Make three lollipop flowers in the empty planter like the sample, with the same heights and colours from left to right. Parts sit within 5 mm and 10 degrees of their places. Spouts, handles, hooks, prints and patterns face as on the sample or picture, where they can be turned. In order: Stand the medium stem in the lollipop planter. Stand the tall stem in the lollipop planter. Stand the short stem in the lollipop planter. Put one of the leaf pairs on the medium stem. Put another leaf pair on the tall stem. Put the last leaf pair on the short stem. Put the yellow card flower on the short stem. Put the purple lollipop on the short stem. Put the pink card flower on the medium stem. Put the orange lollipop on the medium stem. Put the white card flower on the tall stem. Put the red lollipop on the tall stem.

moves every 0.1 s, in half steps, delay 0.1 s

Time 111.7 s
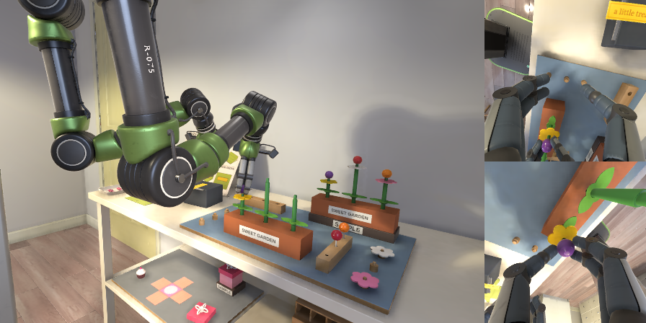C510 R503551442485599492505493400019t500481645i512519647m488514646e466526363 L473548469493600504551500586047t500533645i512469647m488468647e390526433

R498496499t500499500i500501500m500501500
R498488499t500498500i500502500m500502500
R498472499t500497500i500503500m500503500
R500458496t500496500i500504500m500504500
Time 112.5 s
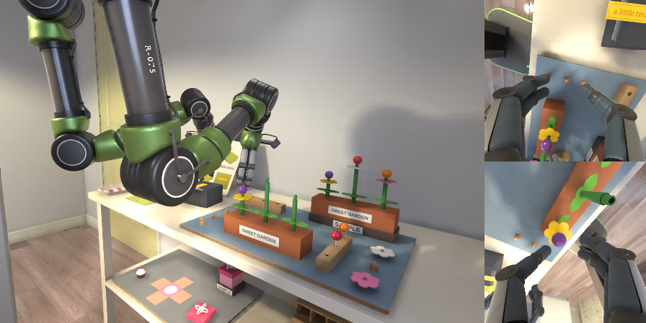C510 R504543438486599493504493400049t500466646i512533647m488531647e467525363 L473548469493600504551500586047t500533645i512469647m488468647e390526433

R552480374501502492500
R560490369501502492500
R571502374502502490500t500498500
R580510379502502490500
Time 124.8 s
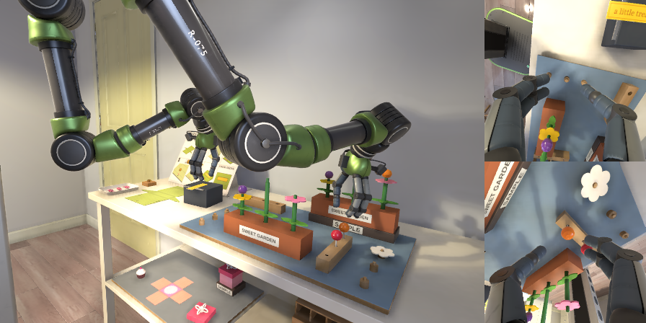C510 R571557421483598496522500402058t500462645i512537646m488537647e506511372 L473548469493600504551500586047t500533645i512469647m488468647e390526433

hold
R496510498t500505500i500495500m500495500
R495522496
R494538493t500505500i500495500m500495500
R495546491t500505500i500495500m500495500
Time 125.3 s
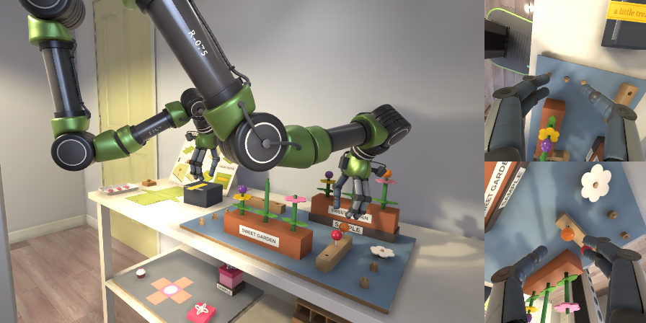C510 R571560421483598496522500402050t500466645i512533646m488533647e505511371 L473548469493600504551500586047t500533645i512469647m488468647e390526433

R496548494t500505500i500495500m500495500
R497544497t500505500i500495500m500495500
R496532498t500505500i500495500m500495500
R496522498t500505500i500495500m500495500
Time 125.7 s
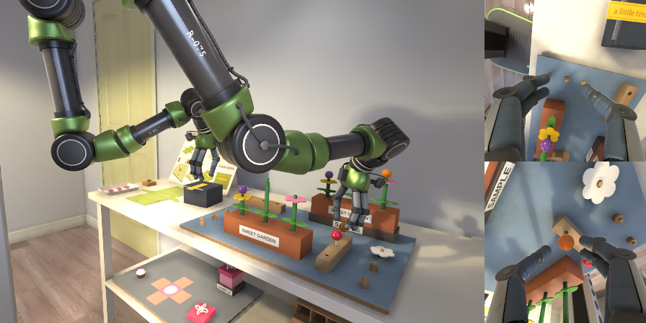C510 R571567420483598496522500402041t500470646i512529646m488529647e505511371 L473548469493600504551500586047t500533645i512469647m488468647e390526433

Rt500505500i500496500m500495500
Rt500505500i500495500m500495500
R498500499t500505500i500496500m500495500
Rt500505500i500496500m500495500
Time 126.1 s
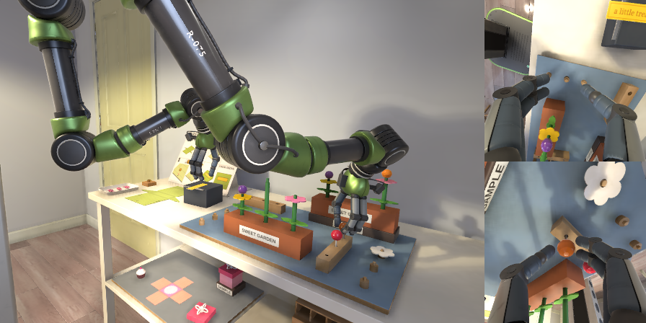C510 R571570420483598496522500402028t500477645i512522646m488522647e505512371 L473548469493600504551500586047t500533645i512469647m488468647e390526433

Rt500505500i500496500m500495500
Rt500505500i500496500m500495500
Rt500499500i500501500m500495500
Rt500499500m500495500
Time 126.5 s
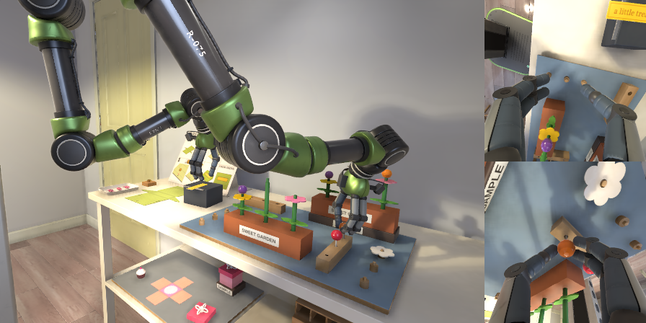C510 R571570420483598496522500402020t500481646i512520647m488517647e505512371 L473548469493600504551500586047t500533645i512469647m488468647e390526433

Rm500498500
Rt500506498i500496499m500499499
R498492499
R498484499
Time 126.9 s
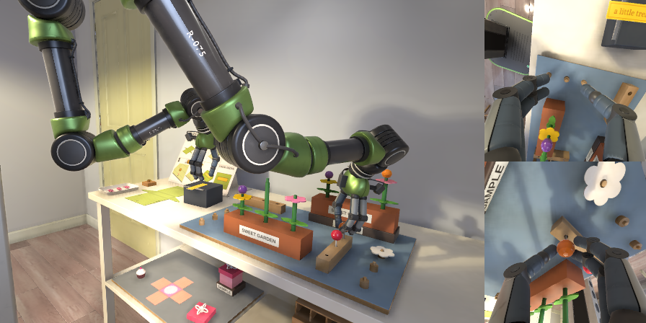C510 R571570420483598496522500402019t500481645i512520646m488515647e505512371 L473548469493600504551500586047t500533645i512469647m488468647e390526433

R498470499t500504499m500498499
R498458499m500497499
R497448501
R494440500i500496499
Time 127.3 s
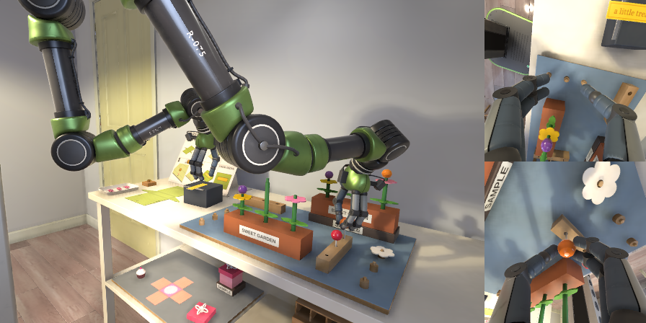C510 R571565420483598496522500402019t500482645i512520646m488516646e505512371 L473548469493600504551500586047t500533645i512469647m488468647e390526433

R477426497500506500500
R457414495500514500500
R430404491500524500500t500504499
R408400488500530500500t500505499m500496499
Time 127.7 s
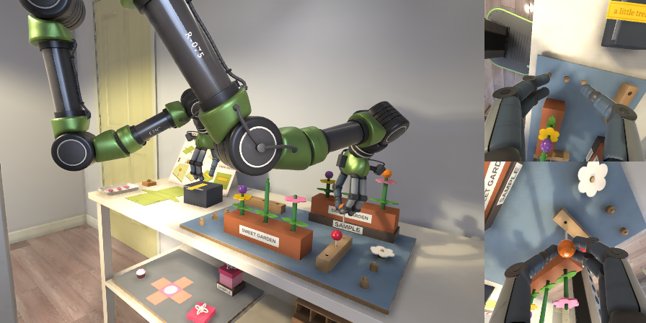C510 R567553419483599497518500402019t500482645i512520646m488516646e500514369 L473548469493600504551500586047t500533645i512469647m488468647e390526433

R391404486500532500500i500495499
R385408485500534500500
R387420486499532502500t500505498
R393432486499528502500
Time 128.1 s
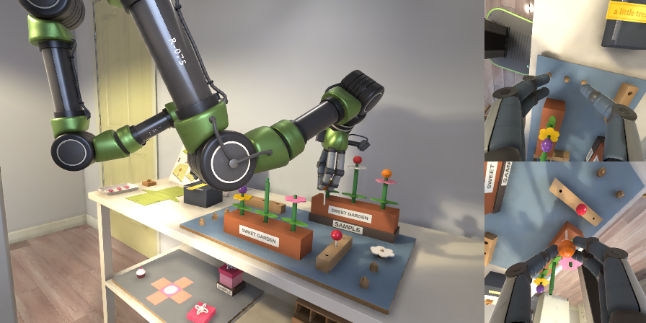C510 R550537417484599500499500400018t500482646i512520647m488515646e488521366 L473548469493600504551500586047t500533645i512469647m488468647e390526433

R418460490499520502500
R443484492499512502500
R469498496
hold
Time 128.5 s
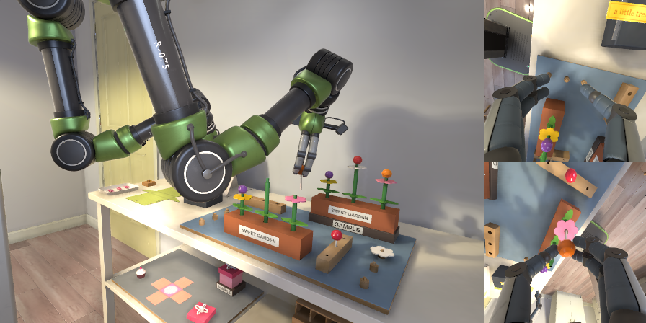C510 R538531416483599502488500401018t500482645i512520647m488515646e480523363 L473548469493600504551500586047t500533645i512469647m488468647e390526433

hold
hold
hold
R500502500502506505500
R501504503504510512500
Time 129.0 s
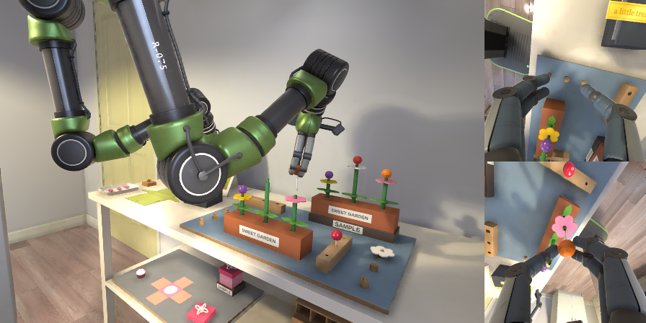C510 R537531416483598502488500401018t500482645i512520647m488515646e480523363 L473548469493600504551500586047t500533645i512469647m488468647e390526433

R501508503504510512500
R501510503
R500514500
R498514499
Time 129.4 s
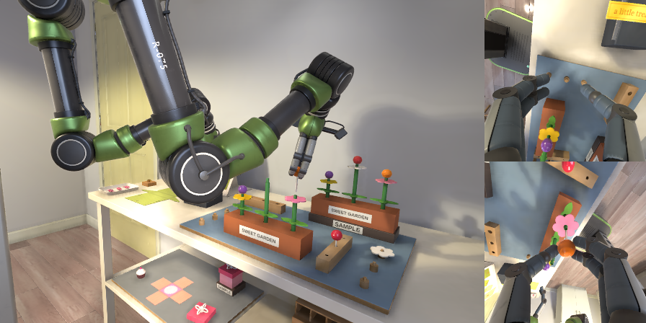C510 R537533416477597504483500401018t500482645i512520647m488515646e481523363 L473548469493600504551500586047t500533645i512469647m488468647e390526433

R498514499
R498514499
R498514499
R498514499
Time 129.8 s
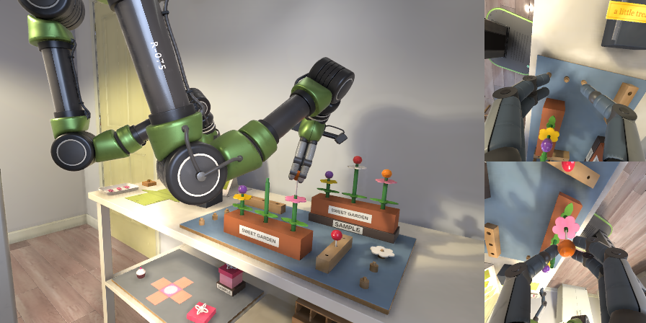C510 R537535416477597504483500402018t500482645i512520647m488515646e480523362 L473548469493600504551500586047t500533645i512469647m488468647e390526433

R496514498
R496514498
R496512498
R498512499
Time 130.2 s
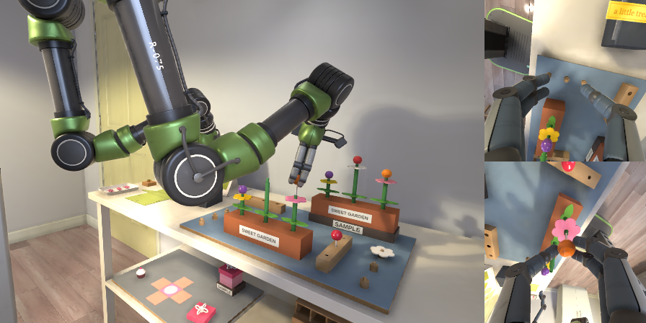C510 R537538416477597504483500402018t500482645i512520647m488515646e478524361 L473548469493600504551500586047t500533645i512469647m488468647e390526433

R498512499
R498514499
R498514499
R497514501
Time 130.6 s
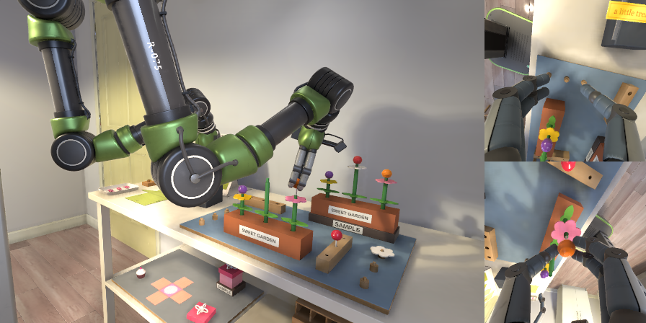C510 R537540416477597504483500401018t500482645i512520647m488515646e478524361 L473548469493600504551500586047t500533645i512469647m488468647e390526433

R497514501
R498514499
R498512499
Ri500494498
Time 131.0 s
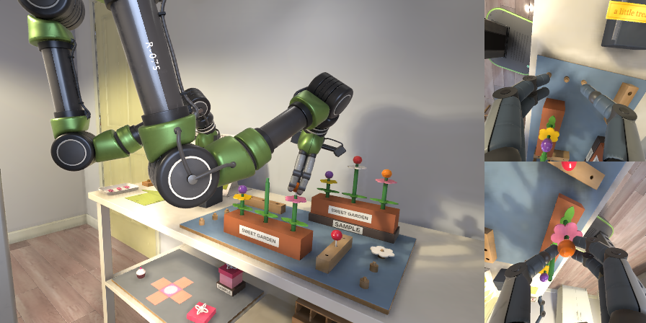C510 R537543416477597504483500402018t500482645i512520647m488515646e477524361 L473548469493600504551500586047t500533645i512469647m488468647e390526433

hold
hold
hold
R498500499t500504499i500495499
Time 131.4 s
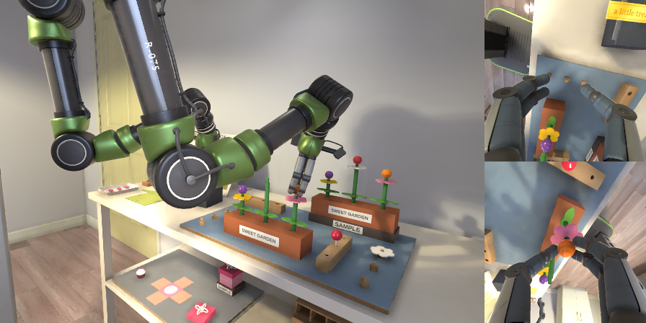C510 R537544416477597504483500402018t500482645i512519646m488515646e476524360 L473548469493600504551500586047t500533645i512469647m488468647e390526433

Rt500502500i500498500m500499500
R498496499t500499500i500501500m500501500
R498488499t500498500i500502500m500502500
R498472499t500497500i500503500m500503500
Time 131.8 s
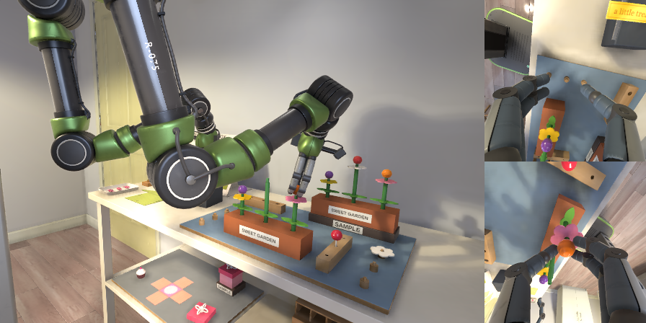C510 R537544416477597504483500402020t500481646i512520647m488516647e476524360 L473548469493600504551500586047t500533645i512469647m488468647e390526433

R500460500t500496500i500504500m500504500
R514462497501498498500t500491500i500509500m500511500
R535476495500494496500t500483500i500517500m500519500
R567504491500488494500t500477500i500523500m500525500
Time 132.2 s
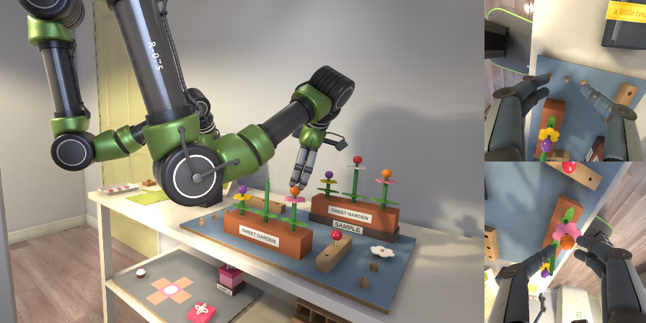C510 R539538416478597505483501401033t500474646i512527647m488523647e479524361 L473548469493600504551500586047t500533645i512469647m488468647e390526433

R591530488499482491500t500480500i500519500m500522500
R609550487501476487500i500511500
R616562485500474485500
R619570484501472483500
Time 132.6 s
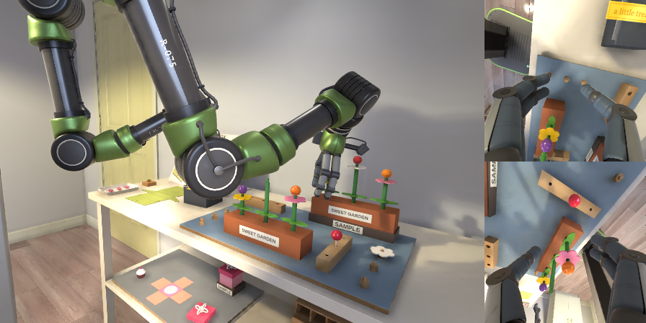C510 R556545414483598502496501400078t500452646i512547647m488547647e490520364 L473548469493600504551500586047t500533645i512469647m488468647e390526433

R617574483501470481500
R615576484501470481500
R615578484501472481500
R607580486501474483500
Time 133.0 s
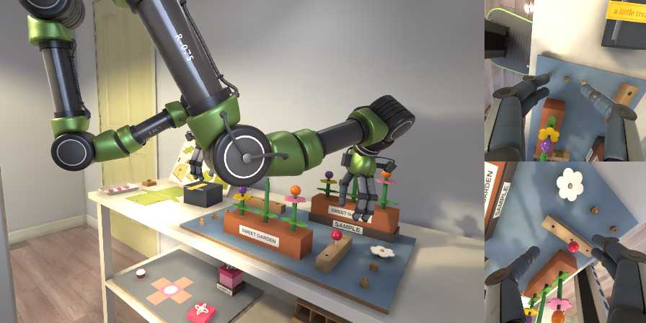C510 R576558411492600500513501401079t500452646i512548647m488548647e502514366 L473548469493600504551500586047t500533645i512469647m488468647e390526433

R597578486500476485500
R571566490501482487500
R544550492500488489500
R521528496
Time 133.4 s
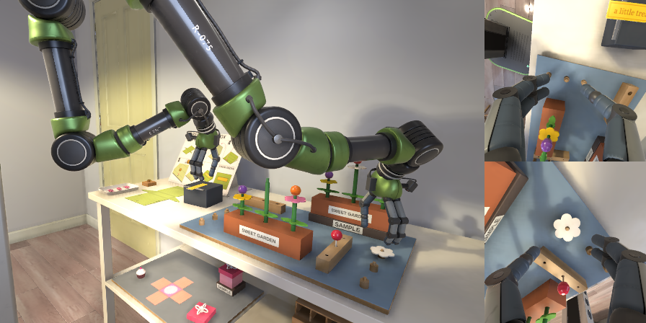C510 R590570409498600500524500403079t500452646i512548647m488548647e512507367 L473548469493600504551500586047t500533645i512469647m488468647e390526433

R507512499
hold
R497500501500500500500
hold
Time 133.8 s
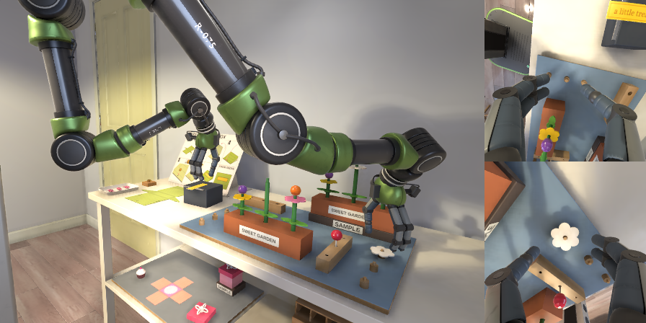C510 R592572409500600500525500403079t500452646i512548647m488548647e513507367 L473548469493600504551500586047t500533645i512469647m488468647e390526433

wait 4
R496496500
hold
hold
hold
R498512499t500507500i500493500m500492500
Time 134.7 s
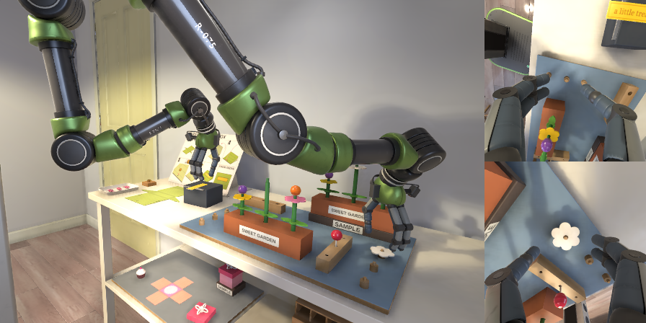C510 R591571409500600500525500403079t500452646i512548647m488548647e513507367 L473548469493600504551500586047t500533645i512469647m488468647e390526433

R501526498t500501500i500499500m500499500
R501538498t500505500i500496500m500496500
R501542498t500504500i500496500m500495500
R500534500m500495500
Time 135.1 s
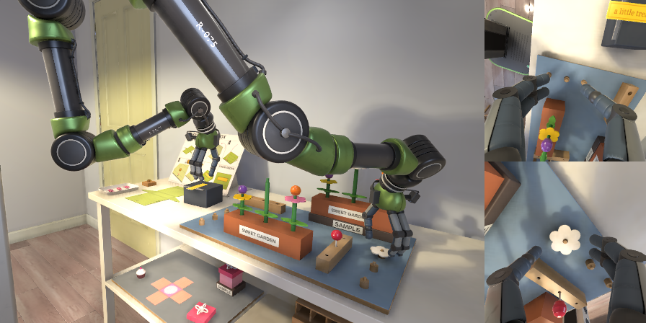C510 R592576409500600500525500403071t500456646i512544647m488544647e514506368 L473548469493600504551500586047t500533645i512469647m488468647e390526433

R498524499t500504500i500495500m500495500
Ri500499500m500499500
Rt500506499i500496499m500496499
Rt500502500i500499500m500498500
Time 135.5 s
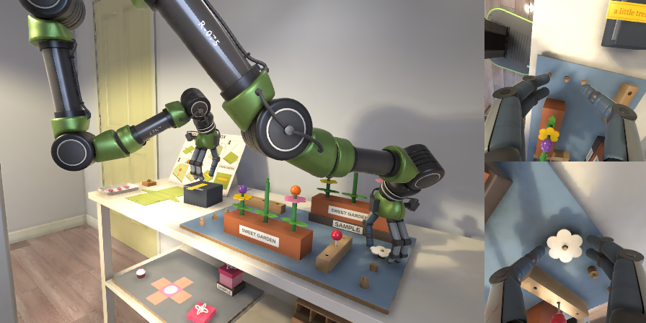C510 R592580409500600500525500403059t500462645i512539647m488538646e515505368 L473548469493600504551500586047t500533645i512469647m488468647e390526433

Rt500500499i500499500m500499500
Rt500498500
hold
Rt500505500i500495500m500495500
Rt500505500
Rt500505500i500495500m500495500
Rt500505500i500495500m500495500
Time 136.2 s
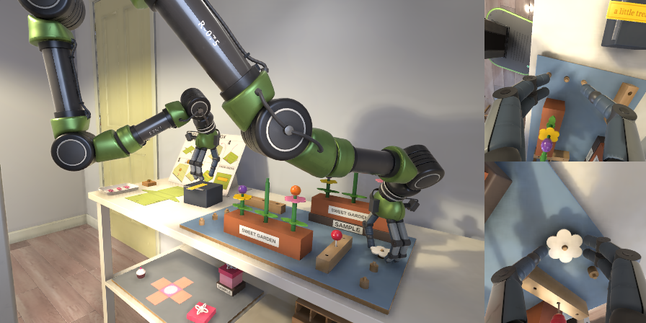C510 R592580409500600500525500403052t500465645i512535647m488534647e515505368 L473548469493600504551500586047t500533645i512469647m488468647e390526433

Rt500505500i500495500m500495500
Rt500500501i500494500m500495500
Rt500502499i500498499m500498499
Rt500505499i500498499m500497499
